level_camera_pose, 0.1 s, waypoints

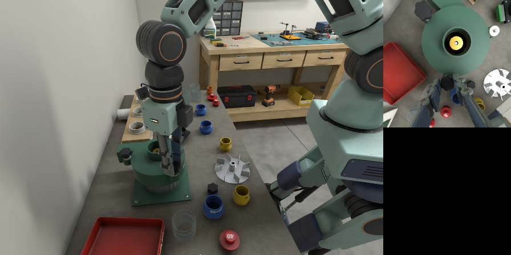R -52 355 358, 0 100 0, 44 0 90, 29. Base. Camera 505, -1 57 82, 100 2 0
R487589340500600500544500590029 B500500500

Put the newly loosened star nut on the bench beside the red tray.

R487588339500600499469501595000
